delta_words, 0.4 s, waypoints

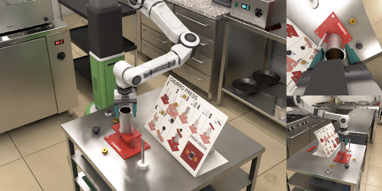R -89 956 1365, 0 100 0, -100 0 -8, 70. Base. Camera 1949, -1 53 85, 100 1 0

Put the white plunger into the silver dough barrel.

R right 2 up 55 near 6 tipaway 0 B500500500
